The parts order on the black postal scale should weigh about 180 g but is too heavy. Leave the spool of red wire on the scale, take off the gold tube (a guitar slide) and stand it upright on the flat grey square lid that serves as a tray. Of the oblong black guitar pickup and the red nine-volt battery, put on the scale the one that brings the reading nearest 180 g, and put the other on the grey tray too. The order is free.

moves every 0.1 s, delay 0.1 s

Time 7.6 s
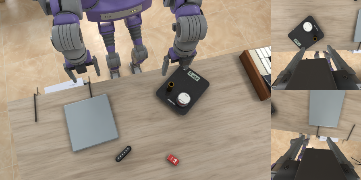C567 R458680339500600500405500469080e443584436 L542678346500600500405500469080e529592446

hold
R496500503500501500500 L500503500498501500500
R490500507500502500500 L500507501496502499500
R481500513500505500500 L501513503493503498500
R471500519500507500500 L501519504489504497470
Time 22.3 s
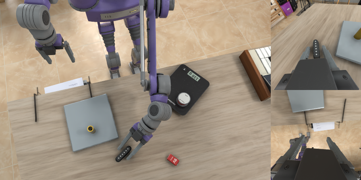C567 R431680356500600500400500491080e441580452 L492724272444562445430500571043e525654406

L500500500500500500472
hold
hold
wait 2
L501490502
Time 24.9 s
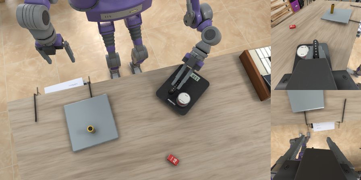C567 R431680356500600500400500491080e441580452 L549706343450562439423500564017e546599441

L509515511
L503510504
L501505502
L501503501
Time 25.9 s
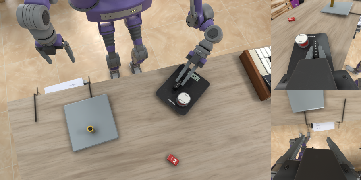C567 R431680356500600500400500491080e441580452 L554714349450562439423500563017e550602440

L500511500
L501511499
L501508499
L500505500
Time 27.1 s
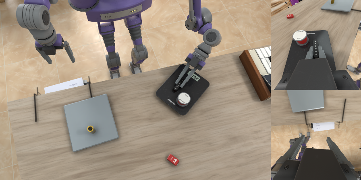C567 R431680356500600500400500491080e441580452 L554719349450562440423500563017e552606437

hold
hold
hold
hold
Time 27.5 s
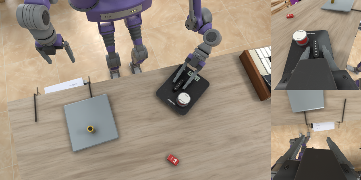C567 R431680356500600500400500491080e441580452 L554719349450563440423499563043e552606437

hold
R506502495498499500500 L503492504
R514505488496497500500 L508483509
R524508480494494499500 L512472515499499500500
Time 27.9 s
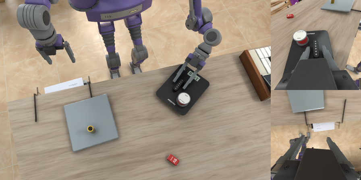C567 R432680355500600499400500491080e441580452 L555718350450563440423499563043e552605438

R532511473493492499500 L514464518499498500537
R537512469491491498500 L514463516500496500500
R539513466490491498500 L512468512500495500500
R540513466490491497500 L508477508500496500500
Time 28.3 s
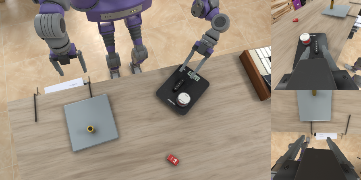C567 R445685344502599489402500480080e441581446 L561703356453562438421500561044e548595449

R541513466490490497500 L504486505500497500500
R541513466490490496500 L502493502
R541513467491490496472 L501496501499499500500
R541513467491490496500 L501498500
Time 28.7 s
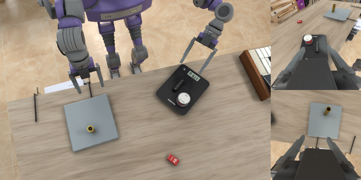C567 R463691329509596475406500466080e443584435 L563696359456563436418500557080e544591455

R541513466491490495500
R541512466491490495500
R541512467491491495500 L500500500
R541512468491491495500
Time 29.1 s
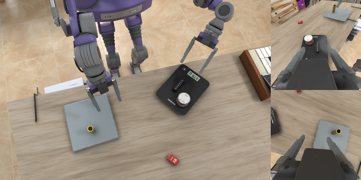C567 R481696314520592465412500452080e448590423 L563696359456562435417501556080e544590455

R541512468491490494500
R541512468492490494500
R541512468492490494500
R542512468492490493500
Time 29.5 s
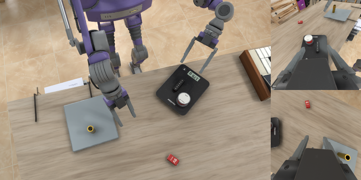C567 R499702300532584457420500439052e453599411 L563696359456562435417501556080e544590455

R542512468492491493500
R541512468493491493500
R540512469493490493500
R536510472494491493500
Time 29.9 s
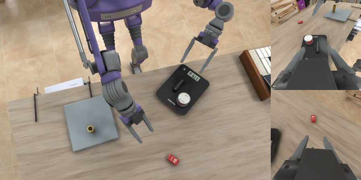C567 R518707286547575454430500429052e459612400 L563696359456562435417501556080e544590455

R530508477495493494500
R521505485496495495500
R513503491498497497500
R507502495
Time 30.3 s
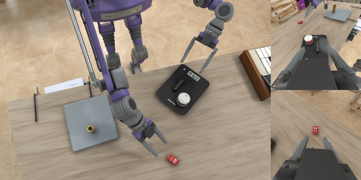C567 R531711276558567454438500421052e463626392 L563696359456562435417501556080e544590455

R504501497499499499500
hold
R500500499
hold
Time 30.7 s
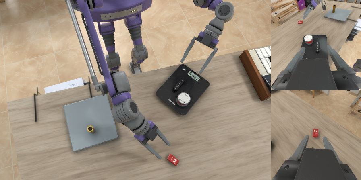C567 R533712274560566455440500420052e464629391 L563696359456562435417501556080e544590455

hold
R506507496
R512514491
R517519488
R519521487
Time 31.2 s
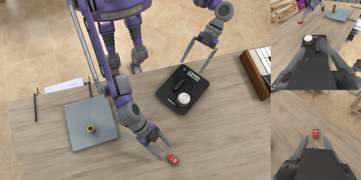C567 R536715272560566455440500420052e465633389 L563696359456562435417501556080e544590455

R516518489500499500500
R511513492
R507507495
R504504497
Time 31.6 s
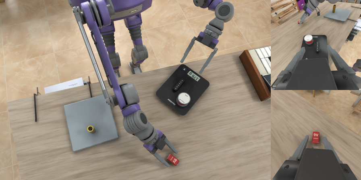C567 R543723267560566455441500419052e468647386 L563696359456562435417501556080e544590455

hold
hold
R500500500
hold
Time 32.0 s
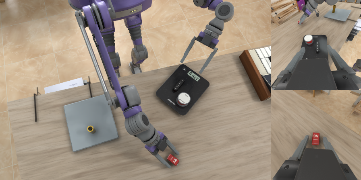C567 R544724266560566455441500420052e469650386 L563696359456562435417501556080e544590455

hold
R500500500500500500460
R500500500500500500460
R500500500500500500460
R500500500500500500465
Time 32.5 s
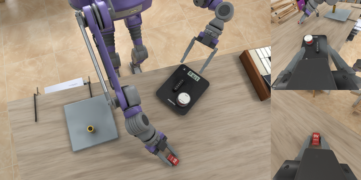C567 R544724266560566455441500420028e469650386 L563696359456562435417501557080e544590455

hold
hold
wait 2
R498491501
R496479502
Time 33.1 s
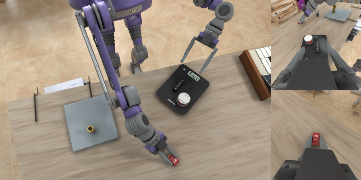C567 R544723267560566455441500420025e469650386 L563696359456562435417501557080e544590455

R492467504
R486460507
R475465513501501500500
R466476518
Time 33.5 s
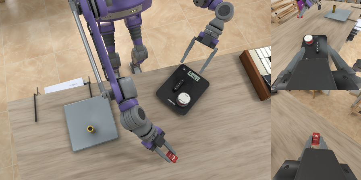C567 R539709269560566455440500420025e466637388 L563696359456562435418501557080e544590455

R459488521501502500500
R456496522
R456500523501502501500
R455501523
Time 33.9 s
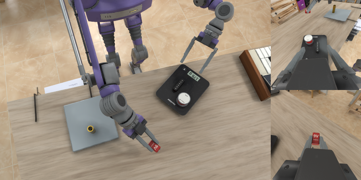C567 R520704278559567454438501422025e459619395 L563696359456562435418501557080e544590455

R455500523502501501500
R455500523502502501500
R455501523
R455501523501502500500
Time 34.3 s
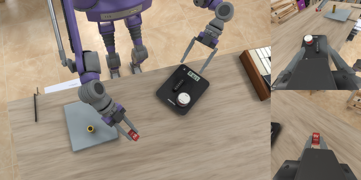C567 R501704289557568453436501423025e451608401 L563696359456562435418501557080e544590455

R455500523501502500500
R456500523501502501500
R456500523502502501500
R455501523
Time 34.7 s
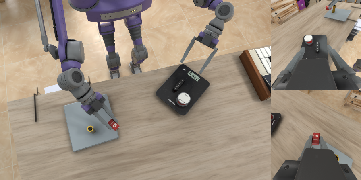C567 R481704299555569453433502425025e444601407 L563696359456562435418501557080e544590455

R455501523501501500500
R457503522501502500500
R463511519501502501500
R470518515
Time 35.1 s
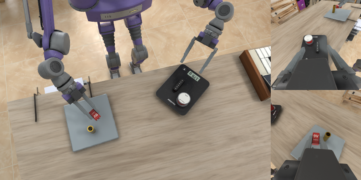C567 R461705309553570452431503427025e438596412 L563696359456562435418501557080e544590455

R481517509
R490513505 L500500500
R496508503
R498505501
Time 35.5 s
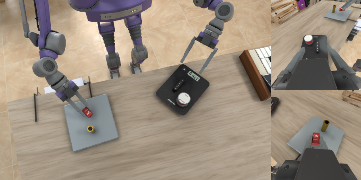C567 R454712313553570452431503428025e434598410 L563696359456562435418501557080e544590455

hold
R500501500
hold
hold
hold
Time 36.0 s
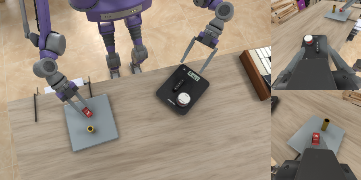C567 R454713313553570452431503428025e434599409 L563696359456562435417501556080e544590455

R499506500
R499512500
R500512500
R500508500
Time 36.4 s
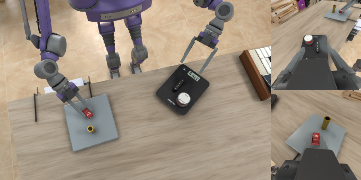C567 R453716313553570452431502428025e433601407 L563696359456562435417501556080e544590455

R500505500
R500503500
hold
R500501500
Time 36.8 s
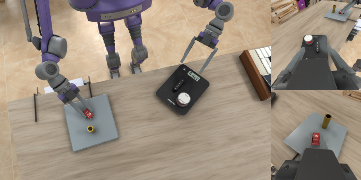C567 R453718313553570452431503428025e433602405 L563696359456562435417501557080e544590455

hold
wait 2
R500500500500500500527
hold
hold
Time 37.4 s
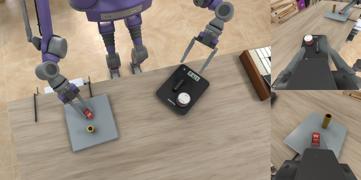C567 R453719313553570452431503428025e433602405 L563696359456562435417501557080e544590455

hold
hold
hold
R498496502
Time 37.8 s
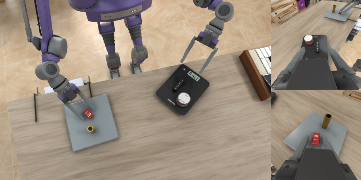C567 R454719313553570452431503428052e433602405 L563696359456562435417501557080e544590455

R495488505
R491478508
R486468511500501500500
R484463513499502501528
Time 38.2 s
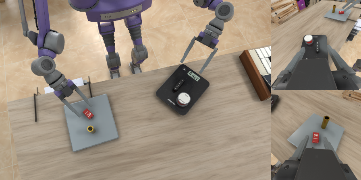C567 R450711316553570452431502428052e433599409 L563696359456562435418501557080e544590455

R486461513499504501500
R489466509499504501500
R492476506499503501500
R495487503499502500500
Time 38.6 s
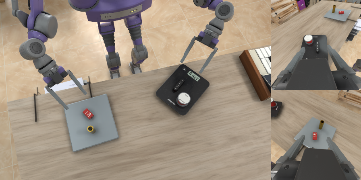C567 R445696321549571449428500431080e434589424 L564696359456562435418501557080e544590455

R498495501
hold
hold
hold
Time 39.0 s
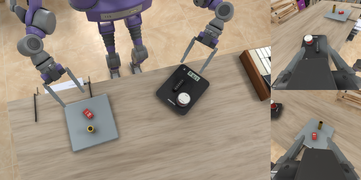C567 R444694321548570448427500432080e435587428 L563696359456562435417501557080e544590455

hold
hold
hold
hold
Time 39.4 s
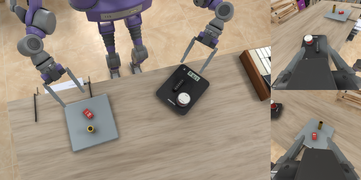C567 R444694321548570448427500432080e435587428 L563696359456562435417501557080e544590455

hold
hold
hold
hold
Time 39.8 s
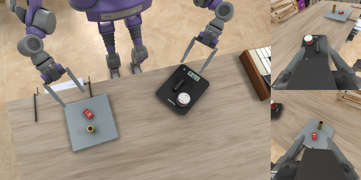C567 R444694321549570448427500432080e435587428 L563696359456562435417501557080e544590455

done
